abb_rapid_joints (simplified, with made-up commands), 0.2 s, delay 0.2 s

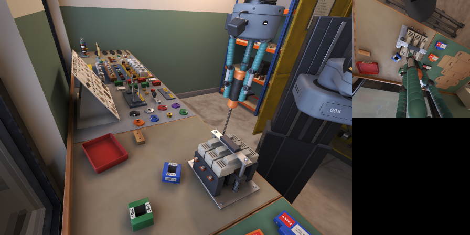R joints 6 72 6 115 -17 69 57, 280 -297 1157, 2 -1 -100, -42 91 -2, 31. Torso joints 881. Base. Camera 739 -276 1345, -78 -32 -54, -41 91 4
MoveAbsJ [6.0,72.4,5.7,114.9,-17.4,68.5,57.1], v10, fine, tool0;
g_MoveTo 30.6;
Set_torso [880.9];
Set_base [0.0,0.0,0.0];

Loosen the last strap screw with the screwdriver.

MoveAbsJ [5.4,75.7,8.1,111.4,-17.7,70.1,96.9], v80, fine, tool0;
g_MoveTo 19.8;
Set_base [0.1,0.1,0.0];
